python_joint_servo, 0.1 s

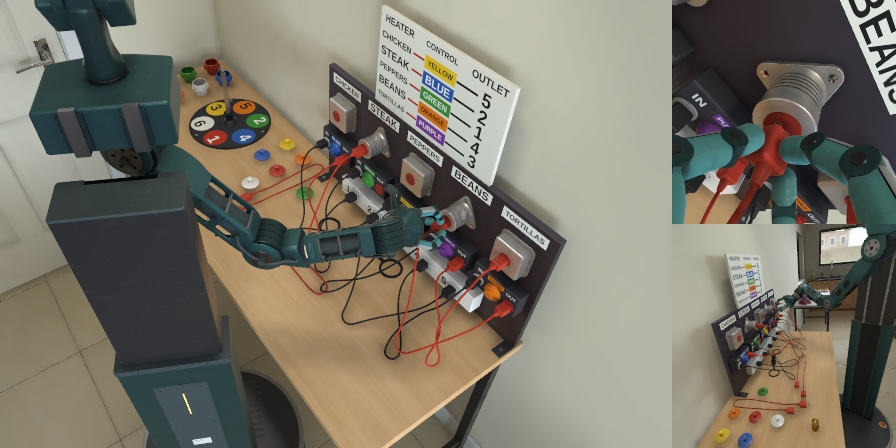R joints 106 35 76 53 -96 16, 78 -626 318, 33 -85 -40, -75 -50 44, 19, tips 0 -25 151, 5 3 150, -20 11 151. Torso joints 805. Base. Camera -791 -232 1308, 67 -11 -73, -15 -99 1
arm.servo_j([1.847, 0.609, 1.333, 0.929, -1.671, 0.285])
arm.gripper.move(0.019)
arm.move_thumb(0.000, -0.025, 0.151)
arm.move_index(0.005, 0.003, 0.150)
arm.move_middle(-0.020, 0.011, 0.151)
torso.move(0.805)
base.move(0.000, 0.000, 0.000)

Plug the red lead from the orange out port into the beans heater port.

arm.servo_j([1.849, 0.610, 1.328, 0.929, -1.670, 0.281])
arm.gripper.move(0.023)
arm.move_thumb(0.000, -0.026, 0.150)
arm.move_index(0.008, 0.005, 0.150)
arm.move_middle(-0.021, 0.012, 0.150)
base.move(0.000, 0.000, -0.001)
